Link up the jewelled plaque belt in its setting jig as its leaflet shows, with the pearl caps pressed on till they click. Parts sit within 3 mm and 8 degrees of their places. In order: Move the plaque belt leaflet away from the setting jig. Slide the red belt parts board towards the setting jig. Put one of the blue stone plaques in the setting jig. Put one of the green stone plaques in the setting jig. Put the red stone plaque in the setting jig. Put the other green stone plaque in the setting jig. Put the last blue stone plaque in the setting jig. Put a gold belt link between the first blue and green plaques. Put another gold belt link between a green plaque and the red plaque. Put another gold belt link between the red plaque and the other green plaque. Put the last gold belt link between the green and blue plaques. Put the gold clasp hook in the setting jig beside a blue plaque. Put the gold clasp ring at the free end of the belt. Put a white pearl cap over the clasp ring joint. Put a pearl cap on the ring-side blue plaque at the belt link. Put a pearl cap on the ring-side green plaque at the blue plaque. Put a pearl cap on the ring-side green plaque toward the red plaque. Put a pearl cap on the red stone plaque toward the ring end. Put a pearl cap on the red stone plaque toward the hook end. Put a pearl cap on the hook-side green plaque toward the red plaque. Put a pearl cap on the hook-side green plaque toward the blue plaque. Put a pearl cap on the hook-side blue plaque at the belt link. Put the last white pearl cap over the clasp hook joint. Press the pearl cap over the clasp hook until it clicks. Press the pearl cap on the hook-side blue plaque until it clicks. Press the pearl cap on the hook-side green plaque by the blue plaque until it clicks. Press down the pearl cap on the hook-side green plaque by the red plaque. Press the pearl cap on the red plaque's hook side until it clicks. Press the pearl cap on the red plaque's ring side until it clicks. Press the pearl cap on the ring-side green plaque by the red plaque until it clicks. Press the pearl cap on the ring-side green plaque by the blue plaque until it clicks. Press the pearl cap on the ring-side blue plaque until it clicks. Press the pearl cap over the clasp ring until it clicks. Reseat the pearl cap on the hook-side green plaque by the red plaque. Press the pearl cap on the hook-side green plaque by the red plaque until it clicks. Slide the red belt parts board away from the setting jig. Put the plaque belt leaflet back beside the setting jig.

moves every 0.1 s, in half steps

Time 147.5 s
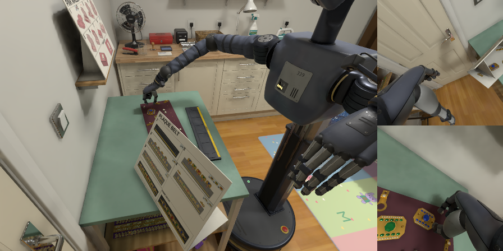C538 R445666510500600500400500495015t515526624i515568625m506543574r490540566l478539559e536579537 L564575312500600500593500537096t515512623i521394624m504394625r487393622l472396602e651566290

R499546478502498502500e479514480
R499540486
R498532492
R500528498
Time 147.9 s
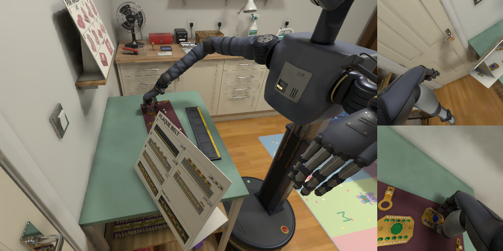C538 R445674507499600501400500495015t515525624i515568625m506543574r490540566l478539559e532582534 L564575311500600500593500537096t515512623i521394624m504394625r487393622l472396602e651566290

R502516500
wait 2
Rt500499500
Rt500504500i500496500
Ri500495500
Ri500501500
Rt500502500
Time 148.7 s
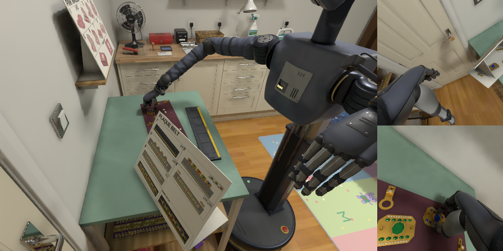C538 R445674507499600501400499495013t515528625i515568626m506543574r490540566l478539559e532583533 L564575311500600500593500537096t515512623i521394624m504394625r487393622l472396602e651566290

Rt501505499i501493499
Rt501508498i501489498m500500498r500500498l501500498
R498500502t501507498i501490498m500500497r500500497
R500478502t501507498i501492498m500500497l501500497
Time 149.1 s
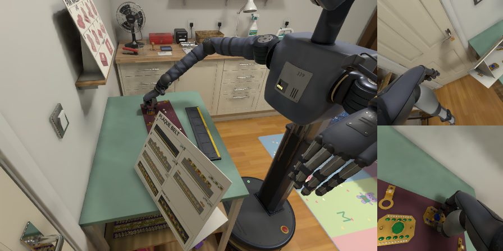C538 R445674507499600501400500495008t515530624i515563625m506543572r490540564l479539558e532583533 L564575311500600500593500537096t515512623i521394624m504394625r487393622l472396602e651566290

R506452501t501508498i501493498m500500497r500500497
R538446498500498500500t500509498i501492498m500500497r500500497l500500498
R575460496500496500500t500505499i500495499m500500497l500500498
R600478496500494500500t500506499m500500497r500501497l500500498
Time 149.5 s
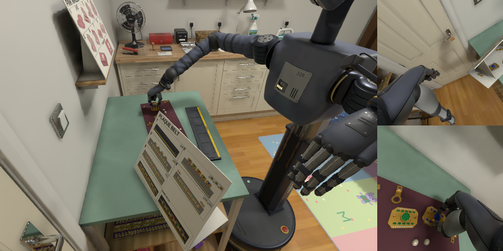C538 R455665507499600501400499493008t515530624i515563625m506543568r491540560l479539555e540578541 L564575311500600500593500537096t515512623i521394624m504394625r487393622l472396602e651566290

R609494494498492498500t501507498i501493498m500500497l500501498
R613502493498492498500t501509498i502491498m500500497r500501498l500501498
R613502493500492498500t501510497i502490497r499501498l500501498
R613502493500492498500t501511497i502488496m500501498
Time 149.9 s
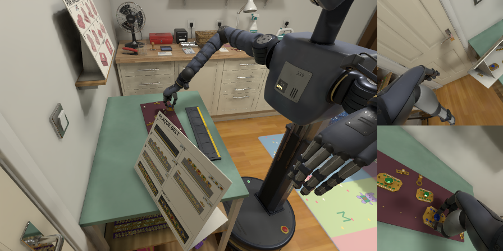C538 R479664506499600501401499487008t515531624i516563625m506543565r490541558l478541552e554571549 L564575312500600500593500537096t515512623i521394624m504394625r487393622l472396602e651566290

R613502493500494498500t501513496i501487495r499501498l500501499
R614502495500494498500i501488496m500501498l500501499
R614502495500492498500m500501499r500501499e562476519
R607508495500492500500r500501499e554478515
